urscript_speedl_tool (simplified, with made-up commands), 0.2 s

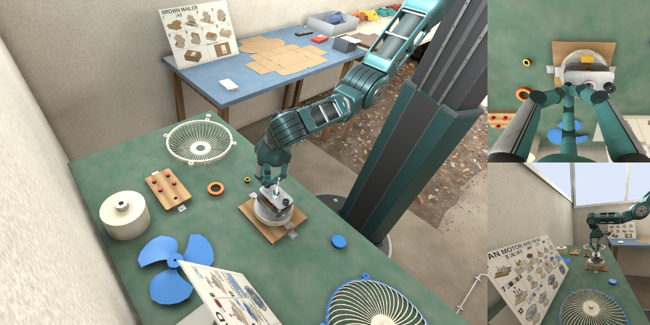R 99 573 527, 0 100 -1, 16 -1 -99, 0, tips 0 -6 153, 6 3 153, -6 4 153. Base. Camera 1479, 3 69 72, 100 -5 0

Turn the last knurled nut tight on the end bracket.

speedl(in_tool([0.000, 0.003, -0.021, 0.01, -0.03, -2.16]), a=5)
rq_move(236)
set_thumb([0.000, 0.000, 0.000])
set_index([0.000, 0.000, 0.000])
set_middle([0.000, 0.000, 0.000])
set_base([0.000, 0.000, 0.00])
